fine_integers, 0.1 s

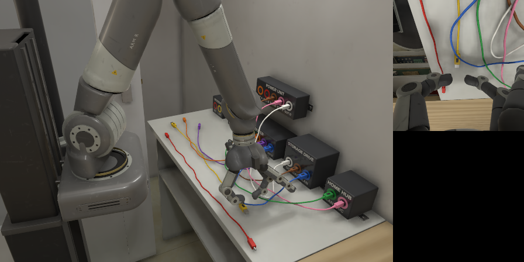R 444 -59 53, 7 -20 -98, 99 11 5, 24, tips 0 -25 158, 30 125 157, 0 23 160, -30 125 157. Camera 123 -699 648, 22 85 -47, 97 -25 0
44406,-5931,5340,19725,21982,-1514,2410,0,-2475,15782,3034,12462,15693,0,2265,15996,-3034,12467,15691

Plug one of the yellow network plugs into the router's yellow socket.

44451,-6072,4992,19716,21993,-1516,2408,0,-2485,15791,3034,12432,15639,0,2260,16024,-3034,12515,15644
